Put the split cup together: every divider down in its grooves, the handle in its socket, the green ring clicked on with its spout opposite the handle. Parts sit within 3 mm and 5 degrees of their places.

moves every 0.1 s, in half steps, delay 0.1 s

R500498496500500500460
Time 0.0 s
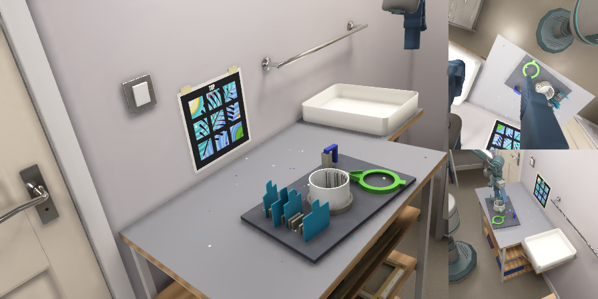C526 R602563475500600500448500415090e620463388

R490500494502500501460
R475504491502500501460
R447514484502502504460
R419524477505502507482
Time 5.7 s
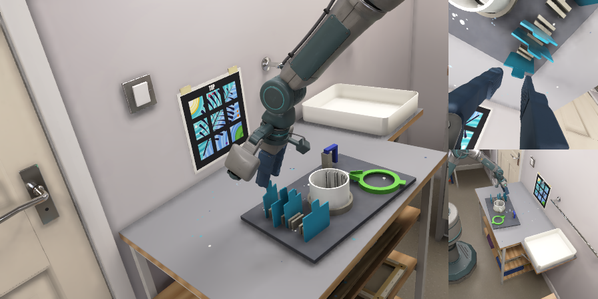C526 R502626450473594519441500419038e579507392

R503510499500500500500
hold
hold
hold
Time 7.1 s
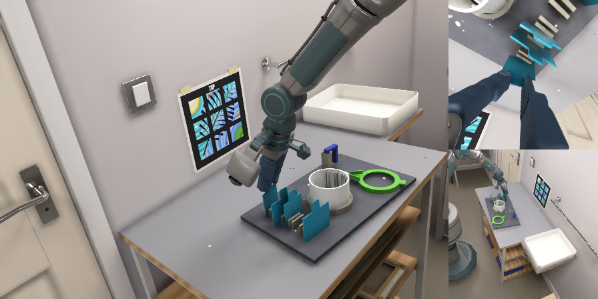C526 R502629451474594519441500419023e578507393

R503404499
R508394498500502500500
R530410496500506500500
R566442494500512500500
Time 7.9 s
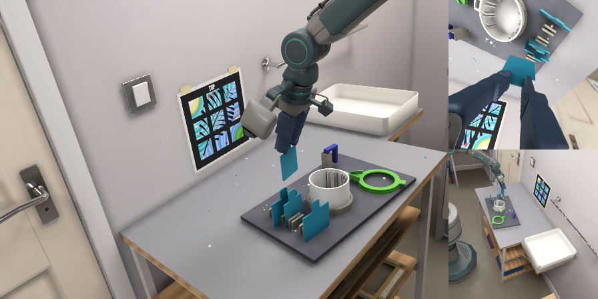C526 R519604449476594522432499426023e596494381

R605504489500520500500
R594514489501518498500
R568524493501514498500
R537530496
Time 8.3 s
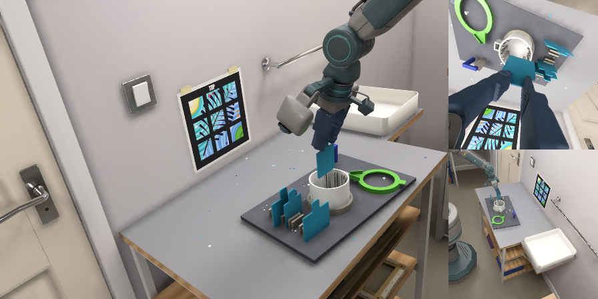C526 R540605447478594525423499436023e607490374

R513524498
R504512498
hold
hold
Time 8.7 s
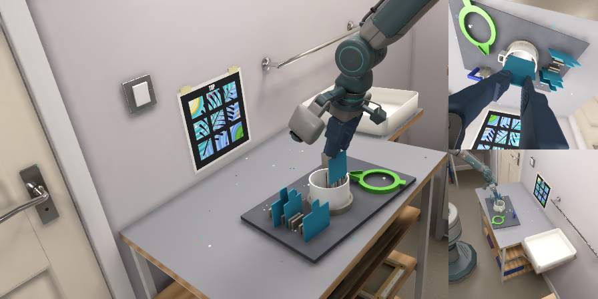C526 R544610447480595526421500438023e608490375

hold
R500506500
R500514500497502501500
R503520499
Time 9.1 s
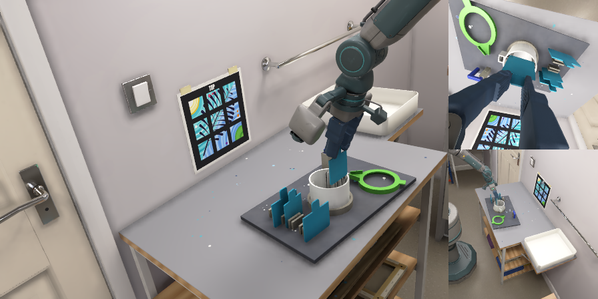C526 R545611447480594526421500438023e608490375

R503518499
R502522497
R502526497
R502536497
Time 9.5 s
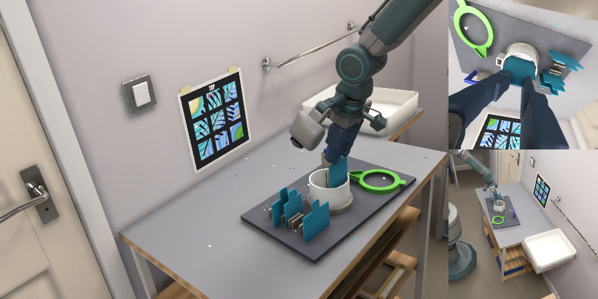C526 R545614447480595525421499439023e606491378

R501544498
R501550498500500500500
R501548498
R501538498
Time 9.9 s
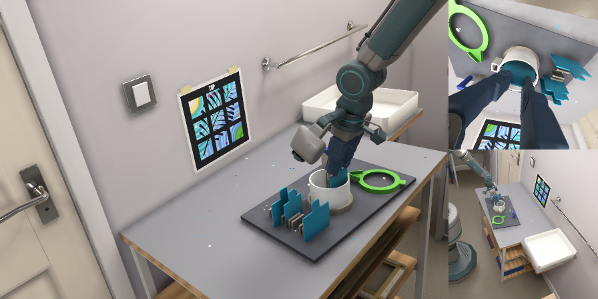C526 R545622447480595525421499439023e601493382

R501526498
R501512498
hold
hold
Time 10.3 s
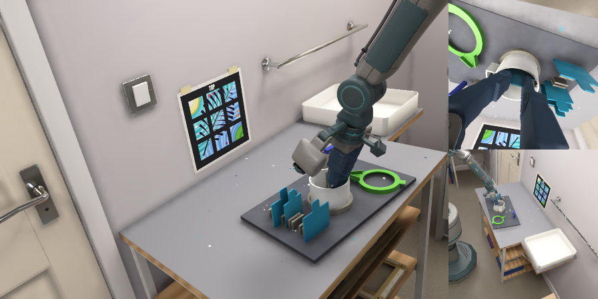C526 R545630447480595525421499439023e598495386

R501500498500500500515
hold
hold
hold
R501496498
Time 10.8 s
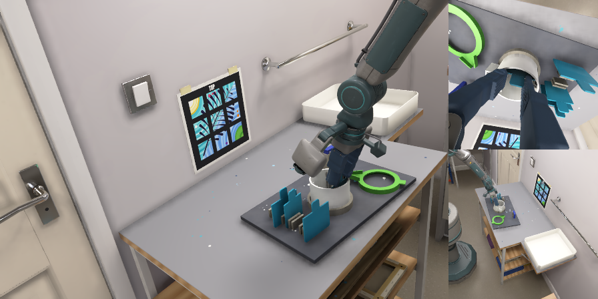C526 R545630447480595525421499439037e598495386

hold
R501494498
R499482497
R495468493
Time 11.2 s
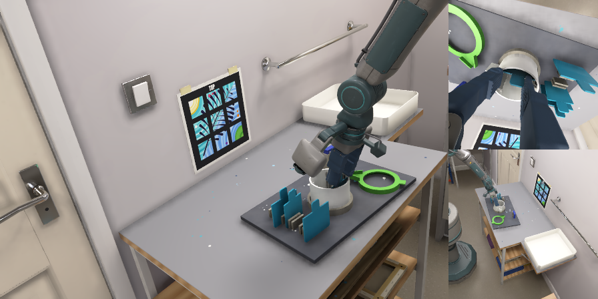C526 R545630447480595525421499439038e598495386

R484450479
R472444465
R451458444
R438484428499500497500
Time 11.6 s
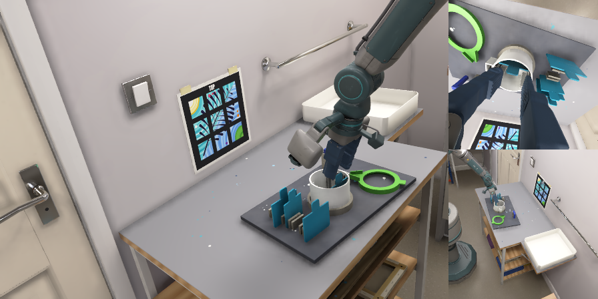C526 R542622444480595525421499439038e602493380

R431500419
R435502424
R452506443
R472510464497500501500
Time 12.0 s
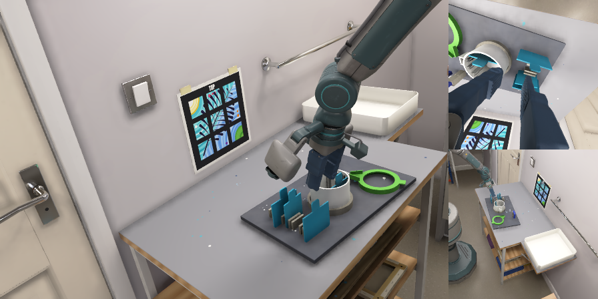C526 R528620429481595525420501439038e597492374

R488508484
hold
hold
hold
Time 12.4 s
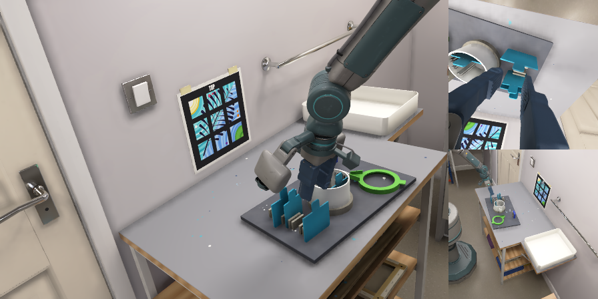C526 R524622424482595525420500439038e594493374

R503512499
R503528499
R504542500
R504542500
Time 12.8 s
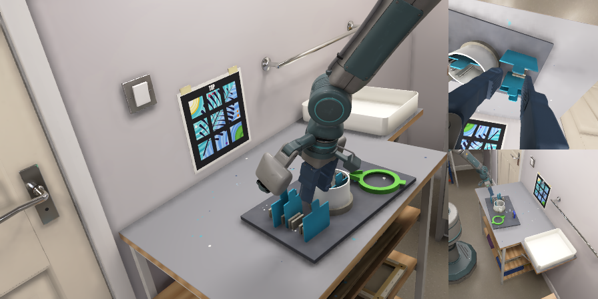C526 R524624424481595524420500439038e593494375

R504528500
hold
hold
hold
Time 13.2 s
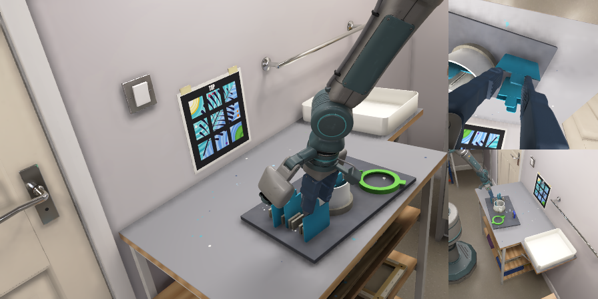C526 R525631425481595524421500439038e589496377

R501498498500500500462
hold
hold
hold
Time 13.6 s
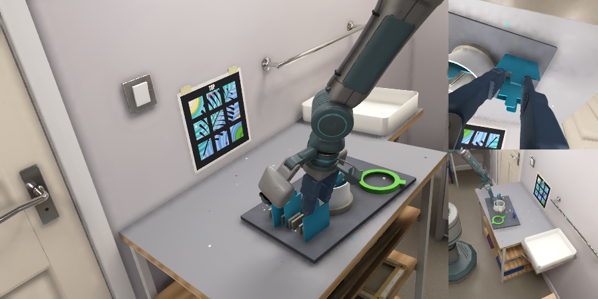C526 R525631425481595524420500439026e589496377

hold
hold
R503490499
R503478499
R501454498
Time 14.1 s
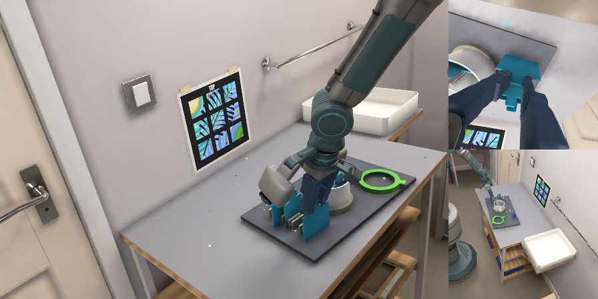C526 R525630425481595524421500439023e590496377

R501426498
R502406501
R504396505
R516412525
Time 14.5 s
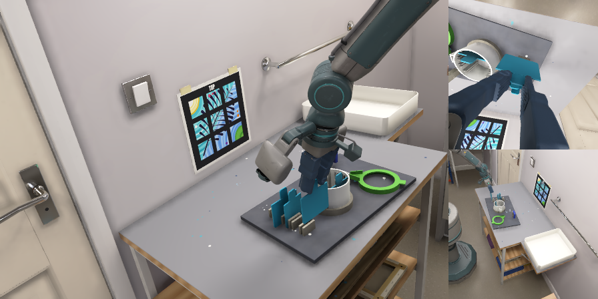C526 R525615425481595524421500439023e598492372

R534440554500498500500
R549470579
R558488588
R555502585
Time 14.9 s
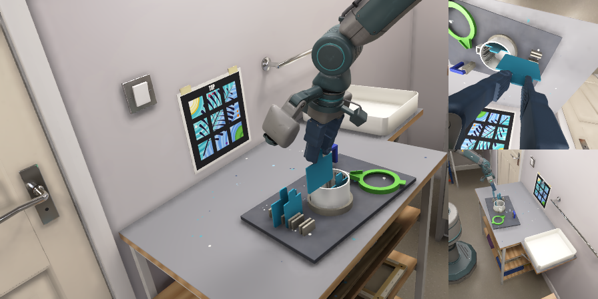C526 R532604436480595523421499438023e606490370

R552516578
R538526559503500499500
R522530531
R508524507
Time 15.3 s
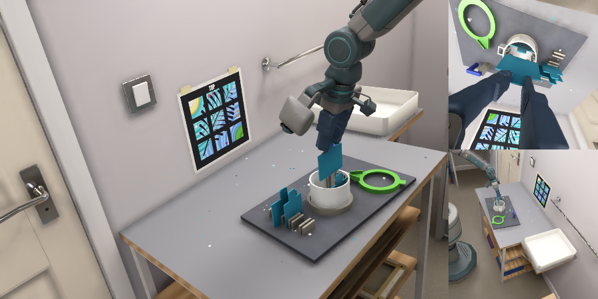C526 R541608451480595524421499438023e606491377

hold
R502500497
hold
R501498498
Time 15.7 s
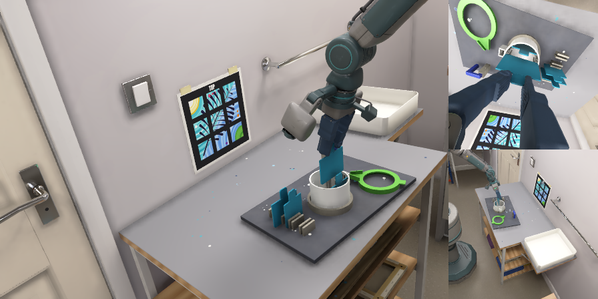C526 R542610451481595524421500438023e605491379

R501500498
R501506498
R504512498
R504516498
R503518499
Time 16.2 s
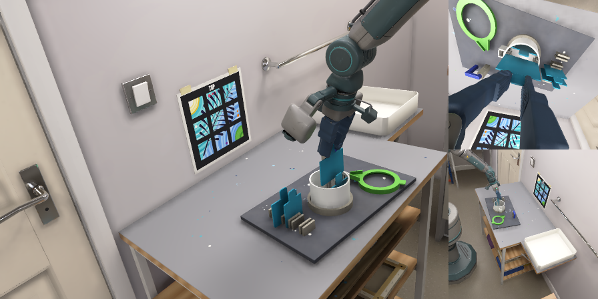C526 R542612451481595524421500438023e604492379

R501520498
R501526498498500499500
R501536498
R501546498
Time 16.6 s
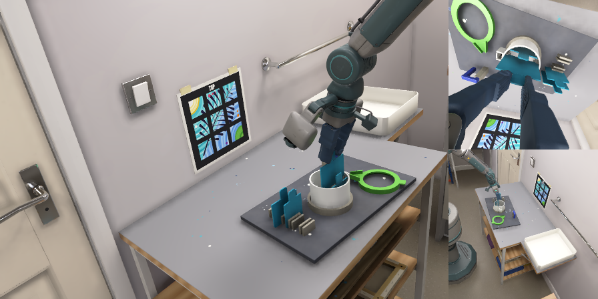C526 R542616451481595524421500438023e602493382

R502550497
R502548497
R502536497
R504524498
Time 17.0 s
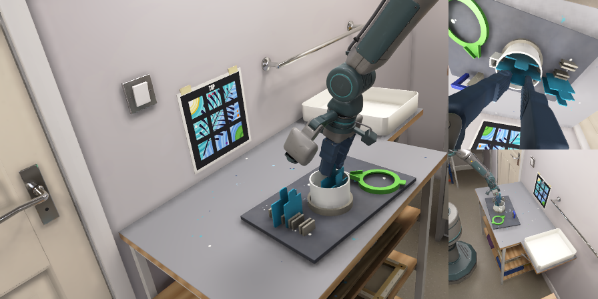C526 R542626451481595523421500438023e598496387

R503512499
R501504498
hold
hold
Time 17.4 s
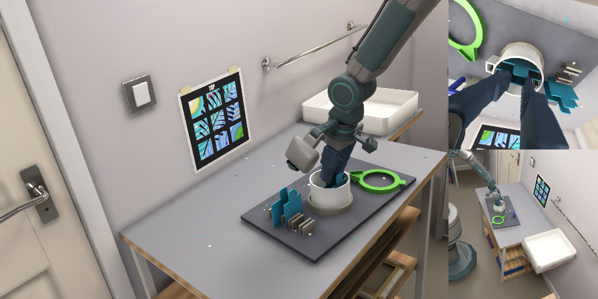C526 R542630451481595523421499438023e596497389

R501498498500500500515
hold
hold
R501498498
hold
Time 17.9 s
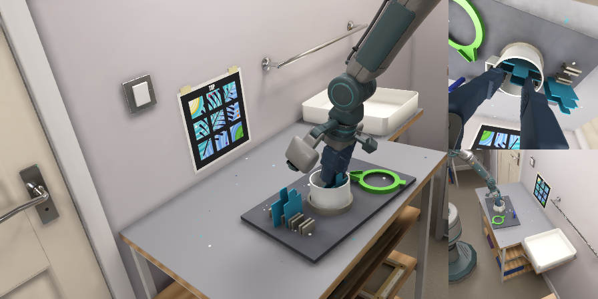C526 R542630451481595523421499438038e596497389

hold
R499488497
R498472496
R483456493
R462444485502500501500
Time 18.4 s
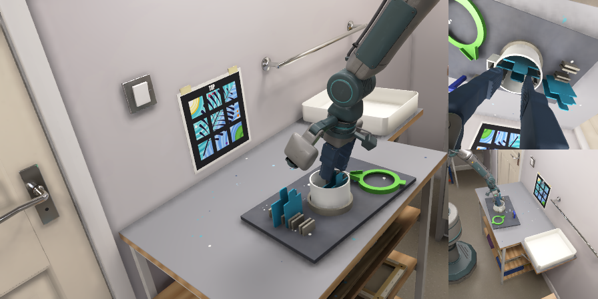C526 R541627451481595523421499438038e597496387

R432454477
R408474471502500501500
R394496467502500501500
R393502466
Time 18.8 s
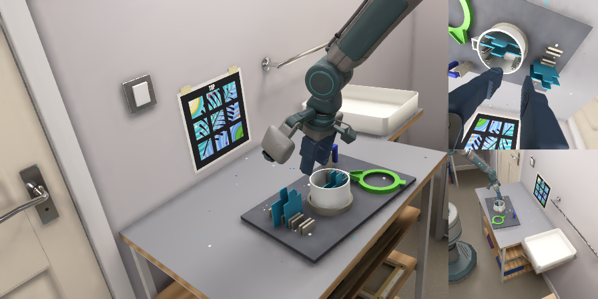C526 R527620446481595525421500438038e595496383

R408504471
R438508479501500503500
R468508488
hold
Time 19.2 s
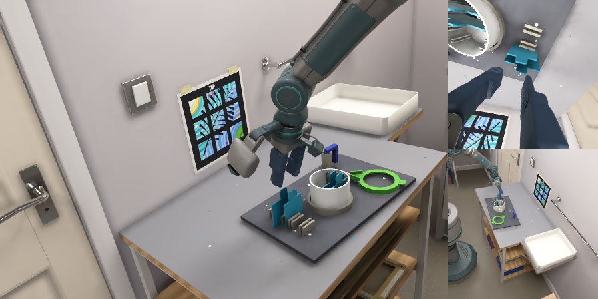C526 R510621441481595525421500439038e585500383

R498498499
hold
hold
R503512499
R503528499
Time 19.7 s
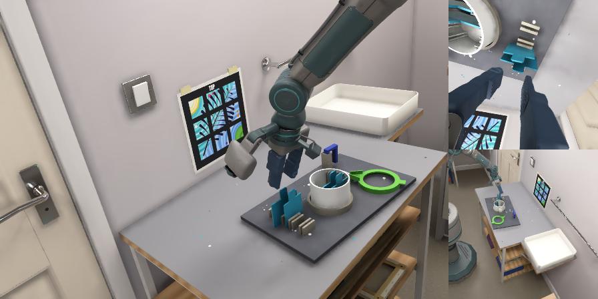C526 R509622441480595525421500439038e584500383

R504540500
R504540500
R504526500
R503510499
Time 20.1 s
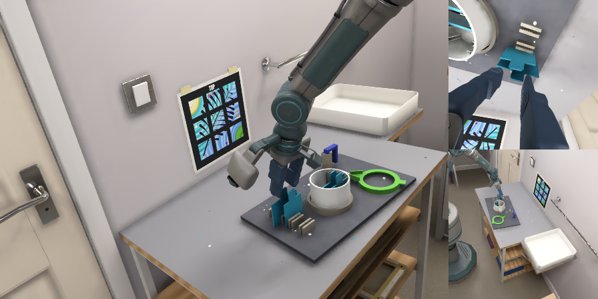C526 R509629441480595525421499439038e581503386

hold
hold
R501498498500500500462
hold
